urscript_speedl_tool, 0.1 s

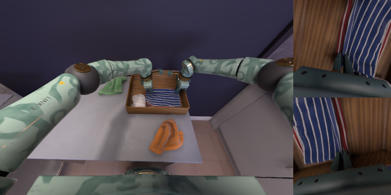R 207 496 454, -7 99 11, 0 -11 99, 9. L 32 498 457, 24 97 11, -1 12 -99, 8. Base. Head 0 52. Camera 1338, 0 79 62, 100 0 0

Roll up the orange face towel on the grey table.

speedl(in_tool([-0.001, -0.003, 0.003, -0.03, 0.01, 0.01]), a=5) # right
rq_move(232) # right
speedl(in_tool([-0.003, 0.002, -0.004, 0.00, 0.00, 0.00]), a=5) # left
rq_move(215) # left
set_base([0.000, 0.000, 0.00])
set_head([0.00, 0.00])
